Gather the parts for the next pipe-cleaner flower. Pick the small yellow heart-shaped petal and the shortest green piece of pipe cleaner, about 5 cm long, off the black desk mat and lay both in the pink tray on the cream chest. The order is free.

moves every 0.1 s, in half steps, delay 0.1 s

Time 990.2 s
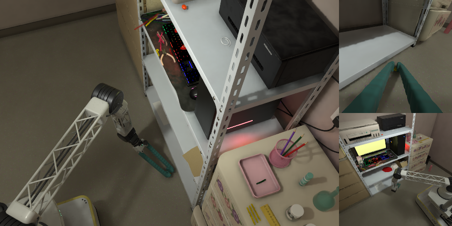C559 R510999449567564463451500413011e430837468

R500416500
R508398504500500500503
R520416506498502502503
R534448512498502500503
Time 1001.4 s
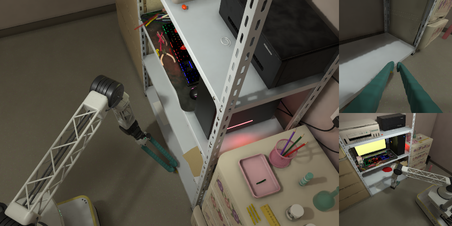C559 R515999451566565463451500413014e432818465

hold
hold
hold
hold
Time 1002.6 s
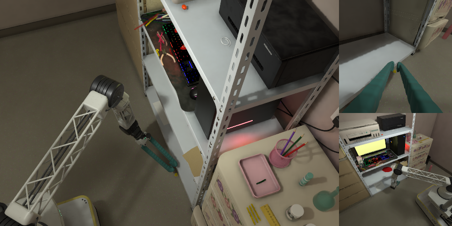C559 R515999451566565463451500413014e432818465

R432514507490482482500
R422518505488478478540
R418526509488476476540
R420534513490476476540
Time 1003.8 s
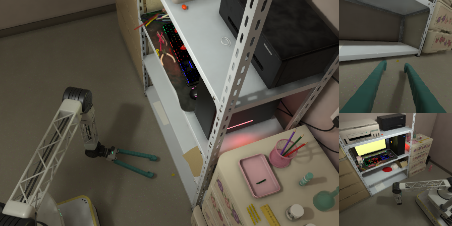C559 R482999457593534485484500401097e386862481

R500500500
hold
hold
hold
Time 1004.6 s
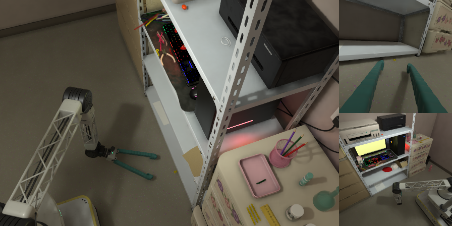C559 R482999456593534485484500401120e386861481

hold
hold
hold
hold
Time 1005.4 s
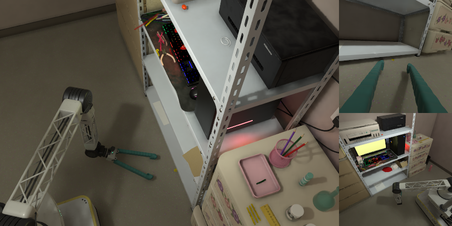C559 R482999456593534485484500401120e386861481

hold
hold
hold
hold
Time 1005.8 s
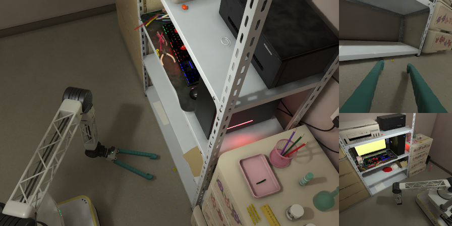C559 R482999456593534485484500401120e386861481

hold
hold
hold
hold
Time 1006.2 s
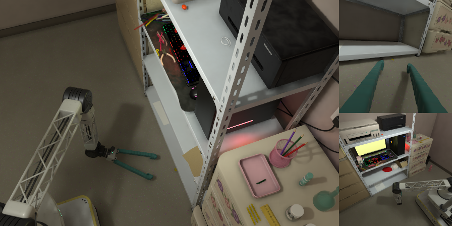C559 R482999456593534485484500401120e386861481

hold
hold
hold
hold
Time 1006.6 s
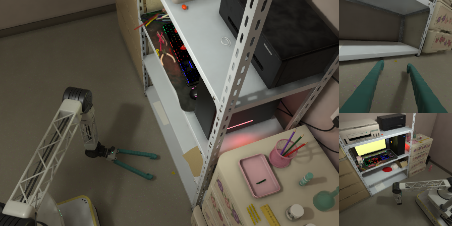C559 R482999456593534485484500401120e386861481

hold
hold
hold
hold
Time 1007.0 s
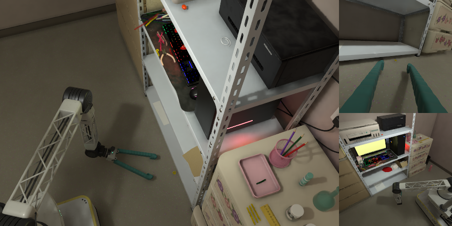C559 R482999456593534485484500401120e386861481

hold
hold
hold
hold
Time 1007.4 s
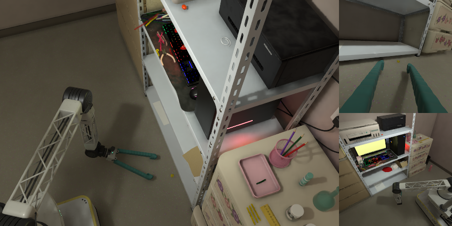C559 R482999456593534485484500401120e386861481

hold
hold
hold
hold
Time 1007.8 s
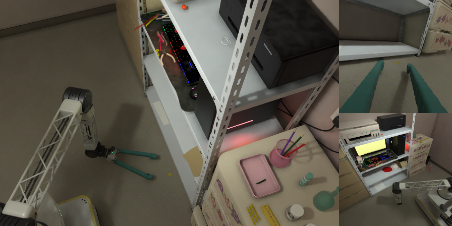C559 R482999456593534485484500401120e386861481

hold
hold
hold
hold
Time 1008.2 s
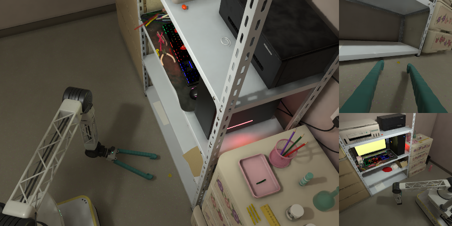C559 R482999456593534485484500401120e386861481

hold
hold
hold
hold
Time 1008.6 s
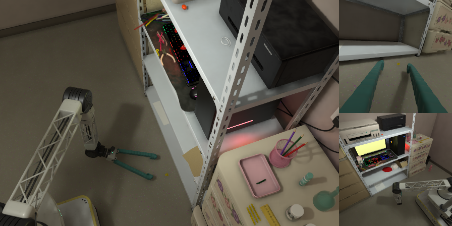C559 R482999456593534485484500401120e386861481

hold
hold
hold
hold
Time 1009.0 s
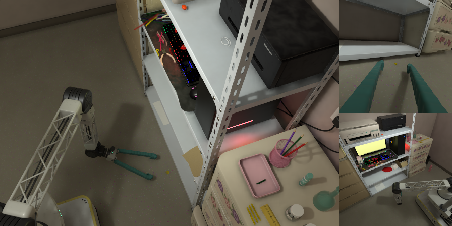C559 R482999456593534485484500401120e386861481

hold
hold
hold
hold
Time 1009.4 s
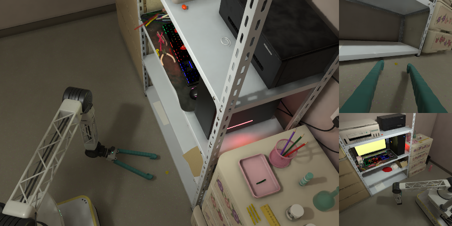C559 R482999456593534485484500401120e386861481

hold
hold
hold
hold
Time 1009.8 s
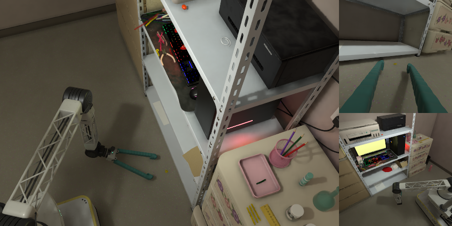C559 R482999456593534485484500401120e386861481

hold
hold
hold
hold
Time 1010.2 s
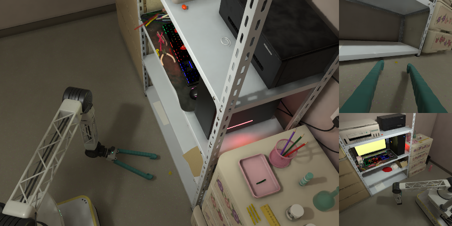C559 R482999456593534485484500401120e386861481

hold
hold
hold
hold
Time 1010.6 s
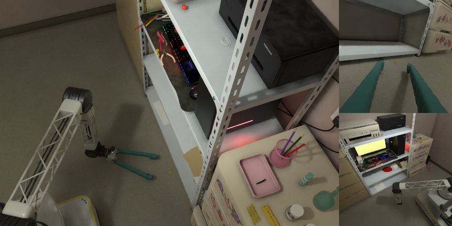C559 R482999456593534485484500401120e386861481

hold
hold
hold
hold
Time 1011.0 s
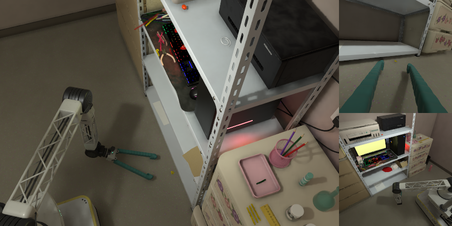C559 R482999456593534485484500401120e386861481

hold
hold
hold
hold
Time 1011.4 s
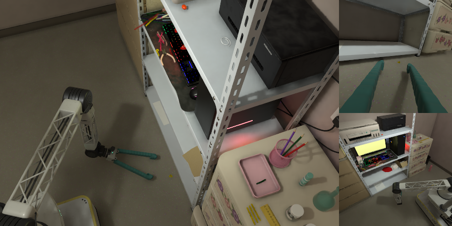C559 R482999456593534485484500401120e386861481

hold
hold
hold
hold
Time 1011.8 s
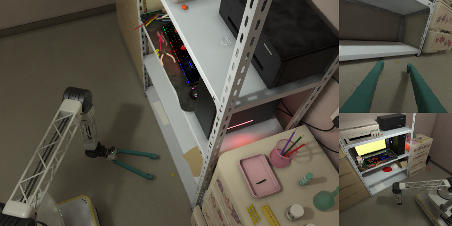C559 R482999456593534485484500401120e386861481

hold
hold
hold
hold
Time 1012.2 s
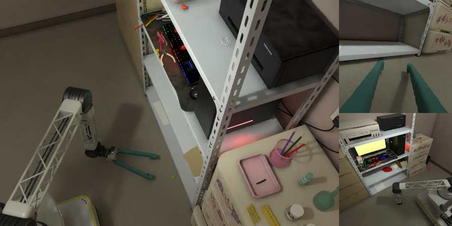C559 R482999456593534485484500401120e386861481

hold
hold
hold
hold
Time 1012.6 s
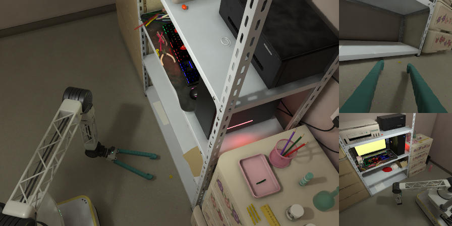C559 R482999456593534485484500401120e386861481

R538502483500490494460
R578506469500480488460
R595512459500474486460
R591508461502474484500
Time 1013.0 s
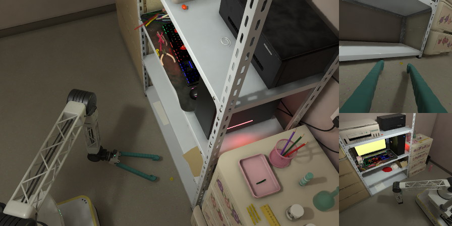C559 R490999453595531490490500401120e394866479

R591510461502474482460
R585510463500474484460
R554506477500482488468
R518500492502490494500
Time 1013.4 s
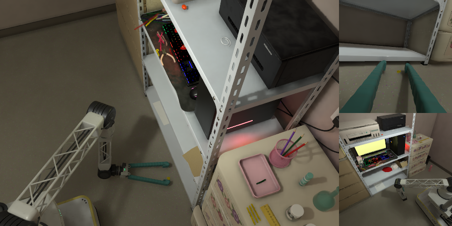C559 R507999446597523504504500400098e419881468

hold
R500500500
hold
hold
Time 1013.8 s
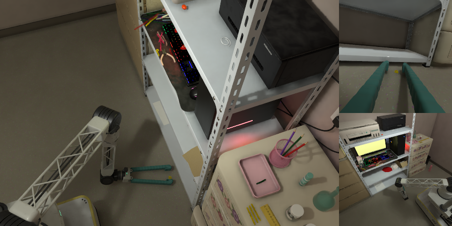C559 R511999444598520510510500401070e423884465

hold
R500498500
hold
R502498500
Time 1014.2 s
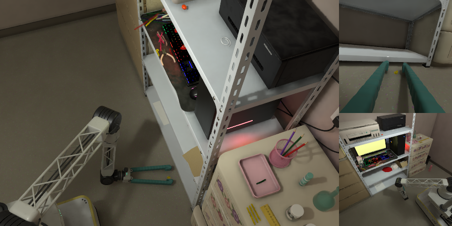C559 R512999444598519510510500401070e423885465

hold
hold
hold
hold
